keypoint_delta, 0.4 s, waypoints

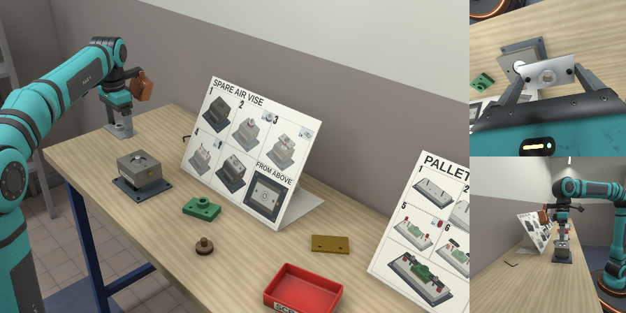R -350 633 1220, -1 100 0, -65 -1 76, 99. Camera 1678, -1 52 85, 100 3 0

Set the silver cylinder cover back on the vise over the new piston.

R550534440497500508510500493
